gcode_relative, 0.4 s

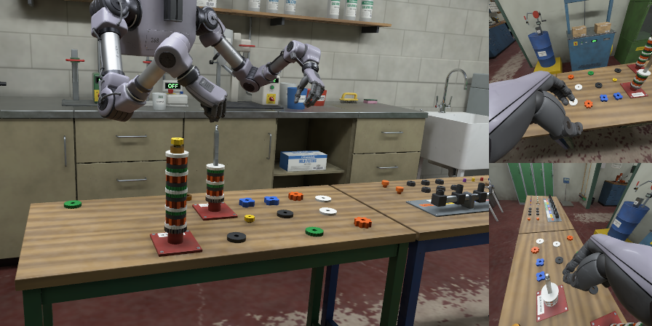R 516 -211 303, -24 39 -89, 90 43 -5, 0, tips 15 40 124, 21 49 125, 5 43 68, -12 41 61, -27 38 55. L 482 317 322, -18 -42 -89, -95 31 5, 45, tips 15 -17 124, 23 -77 125, 5 -77 125, -11 -40 66, -27 -38 59. Base. Camera 1377 -1170 493, -60 77 -24, 78 62 6

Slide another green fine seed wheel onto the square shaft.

T1 G91 G1 X-29.7 Y-20.6 Z-21.5 A-0.1 B-0.1 C1.0 S38.4
T1 M100 (thumb) -1.1 -34.0 1.5
T1 M100 (index) 2.9 36.3 1.8
T1 M100 (middle) 0.0 -0.1 6.4
T1 M100 (ring) -0.1 -1.3 5.1
T1 M100 (little) -0.2 -1.2 3.5
